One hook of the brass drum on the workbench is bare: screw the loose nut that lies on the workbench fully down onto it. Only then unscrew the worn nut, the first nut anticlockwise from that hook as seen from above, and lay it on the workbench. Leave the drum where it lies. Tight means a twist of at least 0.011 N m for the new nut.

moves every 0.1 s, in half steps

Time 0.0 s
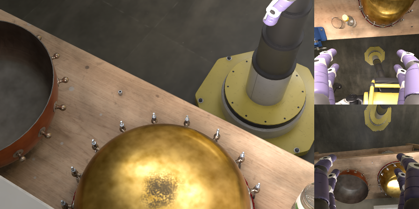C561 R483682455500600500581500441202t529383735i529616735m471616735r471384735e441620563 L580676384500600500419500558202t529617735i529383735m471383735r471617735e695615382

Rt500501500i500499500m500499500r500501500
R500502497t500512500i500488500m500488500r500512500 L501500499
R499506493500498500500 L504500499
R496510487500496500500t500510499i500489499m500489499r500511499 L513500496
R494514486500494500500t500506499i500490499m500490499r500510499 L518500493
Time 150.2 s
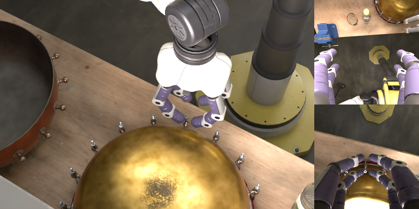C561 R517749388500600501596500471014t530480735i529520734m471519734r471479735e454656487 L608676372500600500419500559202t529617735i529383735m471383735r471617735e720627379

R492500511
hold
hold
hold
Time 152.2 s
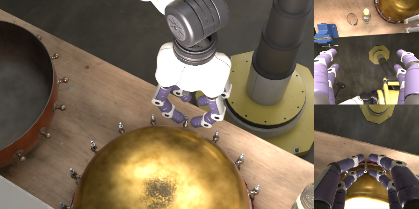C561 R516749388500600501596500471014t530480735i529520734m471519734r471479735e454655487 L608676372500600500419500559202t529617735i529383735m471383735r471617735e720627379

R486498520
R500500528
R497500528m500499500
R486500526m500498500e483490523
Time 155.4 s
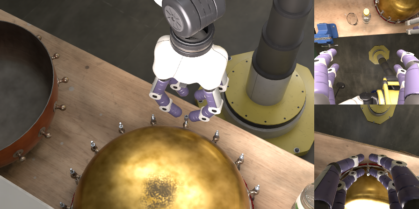C561 R515749392500600500596500471014t530480735i529520734m471521735r471480735e451654491 L608676372500600500419500559202t529617735i529383735m471383735r471617735e721627379

R482498521m500498500
R493498516
R541500495e522494480
R575500478e549490456
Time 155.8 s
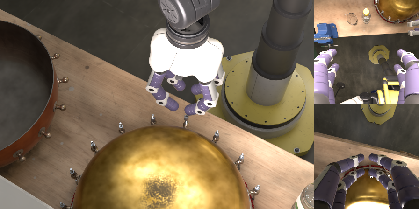C561 R515749395501600499596499471014t530480735i529520734m471519735r471480735e449654493 L608676373500600500419500559202t529617735i529383735m471383735r471617735e721627379

R544500475
R486500480
R463500478
R474500469
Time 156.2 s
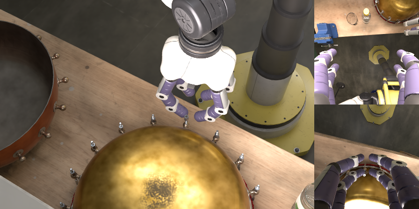C561 R518749391500600501596500471014t530480735i529520734m471519735r471479735e454654488 L608676373500600500419500559202t529617735i529383735m471383735r471617735e721627379

R483500478
R479502499e492496511
R485500519
R500498528
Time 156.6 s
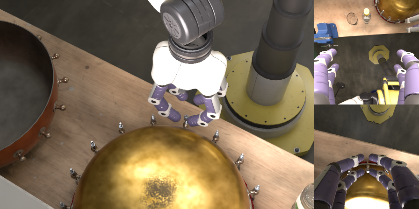C561 R514749389500600501596500471014t530480735i529520734m471521735r471480735e452655489 L608676373500600500419500558202t529617735i529383735m471383735r471617735e721627379

R497498528
R486500526m500498499
R483500523m500498499
R495500517
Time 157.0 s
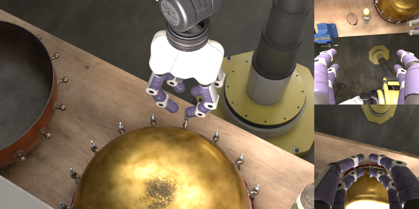C561 R513749395500600499596500471014t530480735i529520734m471520735r471480735e448654494 L608676373500600500419500558202t529617735i529383735m471383735r471617735e721627379

R541500495e522492480 Le500494506
R575500475e550492454
R545500474e538498464
R487500482e506504491
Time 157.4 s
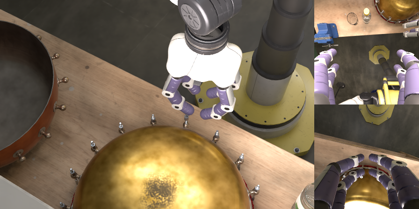C561 R522749392499600501596501471014t530480735i529520734m471520735r471480735e455653488 L609676372500600500419500558202t529617735i529383735m471383735r471617735e720626380

R463500478
R476500471
R490502482 L503502497
R493500501
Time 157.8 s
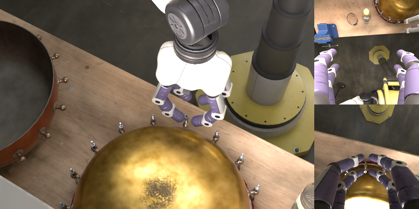C561 R517749388500600501596500471014t530480735i529520734m471519735r471479735e454655487 L608676372500600500419500559202t529617735i529383735m471383735r471617735e721626380

R492498509
hold
hold
hold
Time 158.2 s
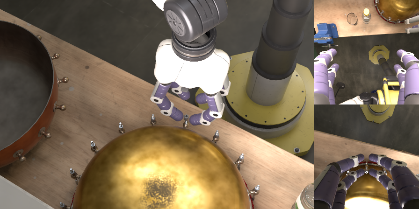C561 R516749389500600500596500471014t530480735i529520734m471519735r471480735e453655488 L608676372500600500419500558202t529617735i529383735m471383735r471617735e721626380

R491500497
R484502496
R492502509
R503500523m500499500e492490514
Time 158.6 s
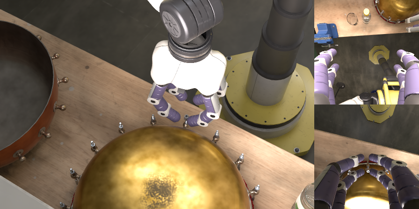C561 R514749389500600500596500471014t530480735i529520734m471522735r471480735e452656489 L608676372500600500419500558202t529617735i529383735m471383735r471617735e721626380

R499500530e487488521
R488498527m500497499e483492523
R483500523
R493500516m500496499
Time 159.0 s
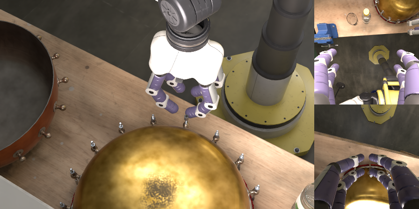C561 R513749395500600499596500471014t530480735i529520734m471521735r471480735e449654493 L608676372500600500419500558202t529617735i529383735m471383735r471617735e721627380

R540500497
R575500478m500499500e549494456
R545500474m500501500
R487500482
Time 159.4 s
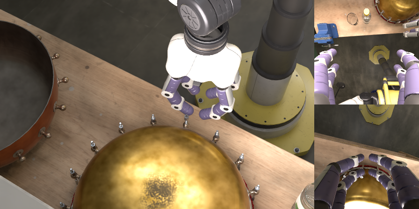C561 R522749392499600501596501471014t530480735i529520734m471519734r471480735e454653488 L609676372500600500419500558202t529617735i529383735m471383735r471617735e720626380

R464498476m500501500
R476500468
R483500478
R477500500e490496510
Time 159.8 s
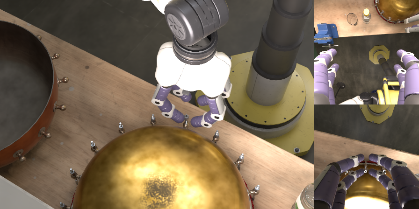C561 R516749387500600501596500471014t530480735i529520734m471519734r471480735e454656487 L608676372500600500419500559202t529617735i529383735m471383735r471617735e720627380

R485500519
R500500528
R497500528
R486498526
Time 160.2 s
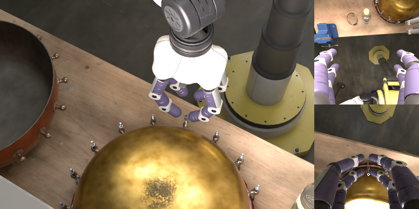C561 R514749392500600500596500471014t530480735i529520734m471522735r471480735e450654491 L608676372500600500419500559202t529617735i529383735m471383735r471617735e721626379

R483498523m500497499
R493500516m500496499
R540500494e524492481
R575500478m500499500e550490457
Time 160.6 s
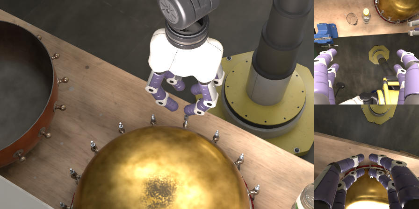C561 R515749395501600499596499471014t530480735i529520734m471519734r471480735e449654493 L608676373500600500419500559202t529617735i529383735m471383735r471617735e721627379

R546500475m500501500e536496466
R487500482e506504491
R463500478e494508500
R473500468
